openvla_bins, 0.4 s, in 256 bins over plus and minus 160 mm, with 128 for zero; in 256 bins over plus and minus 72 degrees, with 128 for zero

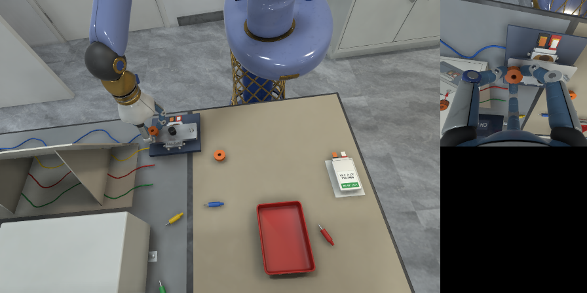R -191 -44 700, 12 48 87, 94 22 -25, 25, tips 0 -21 145, 18 10 145, -17 10 145. Base. Camera 620, -12 -48 -87

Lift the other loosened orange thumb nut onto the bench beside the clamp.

128 127 127 117 84 49 19 128 128 128 128 128 128 128 128 128 128 128 128
